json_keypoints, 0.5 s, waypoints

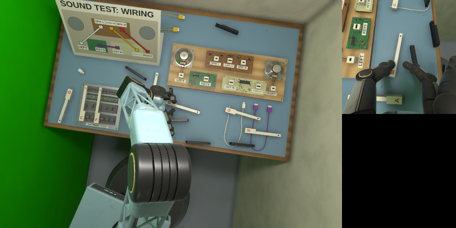R 605 59 75, 11 -55 -83, -97 -24 4, 19, tips 0 -22 176, 30 124 157, 0 20 179, -30 125 157. Base. Camera 500 14 1205, 6 3 -100, 39 -92 -1
{"arm": {"points": [591.9, 124.6, 174.9, 623.4, 63.8, 74.5, 585.8, 54.4, 75.9], "thumb": [0.0, -22.2, 176.1], "index": [30.3, 124.5, 157.3], "middle": [0.0, 19.9, 178.5], "ring": [-30.3, 124.5, 157.1]}, "base": [0.0, 0.0, 0.000]}

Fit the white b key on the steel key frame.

{"arm": {"points": [619.1, 82.4, 165.3, 640.5, 18.7, 63.9, 601.4, 15.3, 65.4], "thumb": [0.0, -22.4, 176.1], "index": [30.3, 123.9, 157.8], "middle": [0.0, 20.0, 178.5], "ring": [-30.3, 124.9, 157.4]}, "base": [-0.1, 0.0, 0.000]}
